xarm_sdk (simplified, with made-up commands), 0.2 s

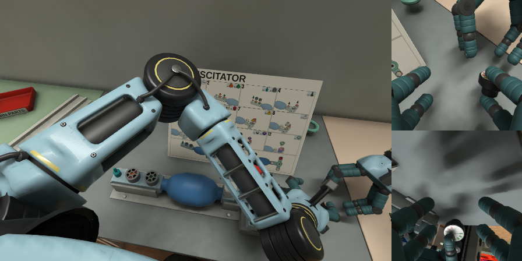R 428 -221 61, -47 44 -77, -39 -88 -26, 48, tips 19 -32 131, 19 32 131, -19 32 131, -19 -32 131. L 390 -151 64, 71 -34 -62, -43 -90 0, 60, tips 19 40 131, 19 -37 131, -19 -37 131, -19 37 131. Base. Camera 124 30 529, 58 27 -77, 42 -91 0
right.set_servo_cartesian([428.5, -220.7, 60.9, -161.1, 36.0, -12.8])
right.set_gripper_position(369)
right.move_thumb(18.7, -32.5, 130.7)
right.move_index(18.6, 32.2, 130.9)
right.move_middle(-18.6, 32.1, 131.0)
right.move_ring(-18.6, -32.5, 130.9)
left.set_servo_cartesian([390.1, -150.7, 64.4, -179.9, -51.9, -25.7])
left.set_gripper_position(460)
left.move_thumb(19.1, 39.6, 131.3)
left.move_index(18.6, -37.1, 130.8)
left.move_middle(-18.6, -37.2, 131.0)
left.move_ring(-18.6, 36.8, 130.9)
base.move(0.0, 0.0, 0.0)

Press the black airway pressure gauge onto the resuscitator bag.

right.set_servo_cartesian([428.3, -221.0, 60.5, -161.1, 35.8, -12.7])
right.set_gripper_position(371)
right.move_thumb(18.2, -32.7, 130.9)
right.move_index(18.6, 32.8, 131.0)
right.move_middle(-18.6, 32.4, 131.0)
right.move_ring(-18.6, -32.8, 130.9)
left.set_servo_cartesian([389.5, -151.1, 63.7, -179.9, -51.8, -25.8])
left.set_gripper_position(488)
left.move_thumb(19.0, 40.6, 131.2)
left.move_index(18.6, -40.2, 130.8)
left.move_middle(-18.6, -39.7, 131.0)
left.move_ring(-18.6, 39.8, 131.0)
